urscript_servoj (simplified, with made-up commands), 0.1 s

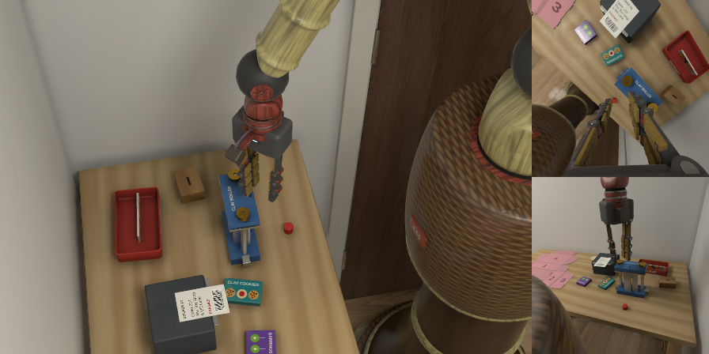R joints 19 9 43 104 1 24 119, 456 -144 196, 0 1 -100, 65 -76 0, 35. Torso joints 394. Camera 749 713 1359, -21 -59 -78, -95 32 0
servoj([0.3327, 0.1504, 0.7453, 1.8162, 0.0206, 0.4235, 2.0796])
rq_move(188)
set_torso([0.394])

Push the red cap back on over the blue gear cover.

servoj([0.3617, 0.1178, 0.7584, 1.8561, 0.0100, 0.4074, 1.7963])
